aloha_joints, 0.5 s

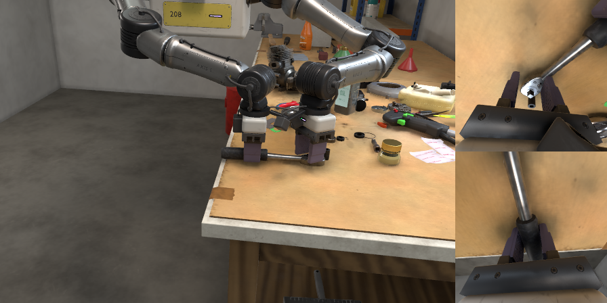R joints 74 -18 -99 53 79 -78 -21, 490 207 18, 0 -1 -100, 100 7 0, 30. L joints 47 54 -57 101 66 -91 -18, 497 341 34, 0 0 -100, -84 -54 0, 40. Torso joints 389. Camera 1399 242 446, -90 -9 -42, -12 99 3
[0.824, 0.951, -1.000, 1.759, 1.158, -1.580, -0.311, 0.43, 1.284, -0.319, -1.725, 0.923, 1.384, -1.364, -0.359, 0.31, 0.389]

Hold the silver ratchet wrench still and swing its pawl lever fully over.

[0.836, 0.963, -0.989, 1.793, 1.175, -1.607, -0.292, 0.42, 1.283, -0.318, -1.725, 0.925, 1.385, -1.363, -0.362, 0.01, 0.389]
